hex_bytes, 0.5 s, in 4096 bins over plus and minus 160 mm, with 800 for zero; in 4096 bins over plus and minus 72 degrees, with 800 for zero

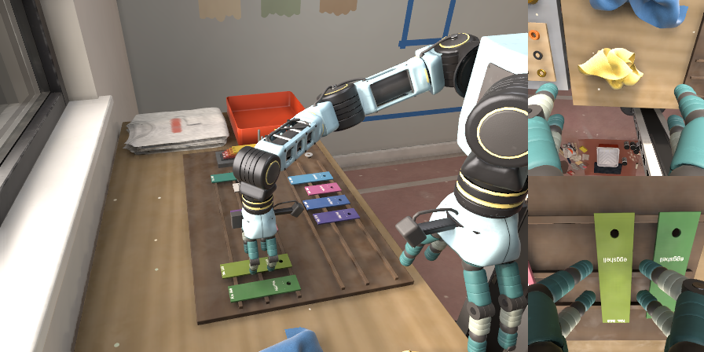R -17 585 602, 0 100 0, 21 0 -98, 45, tips 19 -31 131, 19 31 131, -19 31 131, -19 -31 131. L 216 363 311, 0 100 0, -25 0 97, 112, tips 19 66 131, 19 -66 131, -19 -66 131, -19 66 131. Base. Camera 1434, -1 54 84, 100 1 0

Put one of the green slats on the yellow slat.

8017F5896800800800979800800800800800800800800800800800800800800800800800800000800800800800800800800800800800800800800800800
